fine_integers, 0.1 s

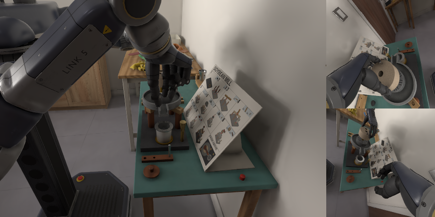R 441 -327 1099, 0 0 -100, 55 83 0, 30, tips 14 25 124, 24 69 125, 7 70 125, -10 40 66, -21 39 59. L 460 74 1004, -1 -4 -100, -52 85 -3, 95, tips 15 8 124, 21 -103 125, 4 -100 126, -12 -96 123, -28 -98 106. Base. Camera 414 -720 1301, 6 86 -51, 100 -7 -1
44147,-32663,109907,9051,30058,62,2951,1444,2480,12412,2390,6901,12535,672,6960,12517,-999,3997,6573,-2108,3908,5924,46050,7356,100431,8424,-30084,623,9466,1483,818,12413,2078,-10252,12526,406,-10044,12556,-1250,-9593,12251,-2826,-9786,10573,0,0,0

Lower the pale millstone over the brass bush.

44105,-32668,109917,9050,30055,61,2959,1463,2519,12406,2396,6888,12534,674,6964,12513,-1003,3995,6573,-2165,3916,5884,46122,7433,100626,8430,-30094,630,7949,1617,-3573,12498,1882,-7945,12932,508,-8545,12474,-1152,-9133,12342,-2824,-9783,10575,-1,19,2
